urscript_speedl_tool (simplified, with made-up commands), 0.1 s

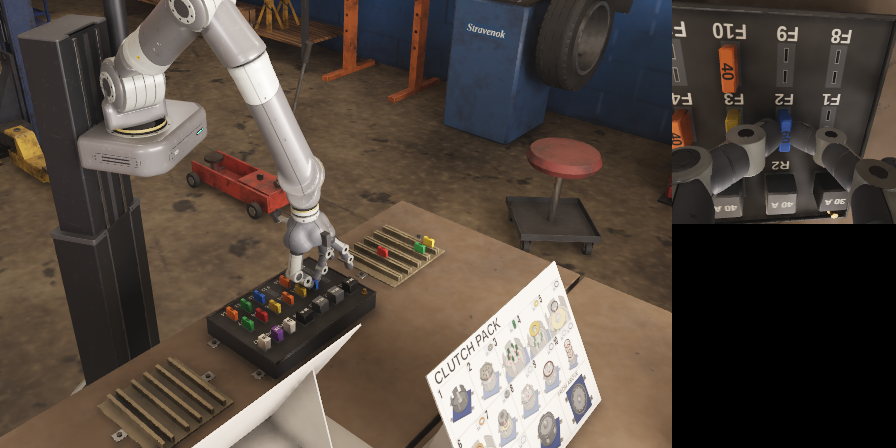R -37 914 1279, 8 99 8, 66 -11 74, 2, tips 0 -13 174, 30 95 176, 0 12 177, -30 94 176. Base. Camera 983, 1 52 86, 100 -2 0

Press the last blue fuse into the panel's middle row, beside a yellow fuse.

speedl(in_tool([0.000, 0.001, -0.015, 0.00, 0.00, 0.00]), a=5)
rq_move(248)
set_thumb([0.000, -0.011, 0.002])
set_index([0.000, 0.000, 0.000])
set_middle([0.000, 0.031, 0.004])
set_ring([0.000, 0.000, 0.000])
set_base([0.000, 0.000, 0.00])
